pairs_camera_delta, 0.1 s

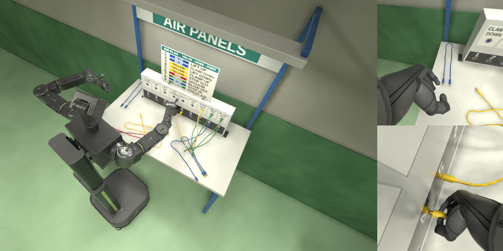R -146 -137 1737, -39 -29 87, 51 72 47, 2, tips 10 28 90, 15 49 92, 6 38 53, -8 36 47, -18 35 43. L -600 -263 1536, 45 74 50, 14 50 -86, 13, tips 14 -21 90, 14 -57 91, 5 -37 62, -8 -33 55, -18 -32 50. Base. Camera 2212, 10 -58 -81

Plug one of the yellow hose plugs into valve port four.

R: position x=-4 y=+4 z=-1 rotation rx=+0.2 ry=-0.1 rz=-0.3 grip=+1 thumb thumb_x=+5 thumb_y=-2 thumb_z=+1 index index_x=-1 index_y=+4 index_z=-1 middle middle_x=+0 middle_y=-1 middle_z=+7 ring ring_x=+0 ring_y=-2 ring_z=+6 little little_x=+1 little_y=-3 little_z=+5 | L: position x=+0 y=-1 z=+1 grip=-1 thumb thumb_x=+0 thumb_y=+0 thumb_z=+0 index index_x=+0 index_y=-1 index_z=+0 middle middle_x=-1 middle_y=+0 middle_z=+0 ring ring_x=+0 ring_y=+0 ring_z=+0 little little_x=+0 little_y=+0 little_z=+0 | base forward=+0 left=+0 turn_left=+0.0
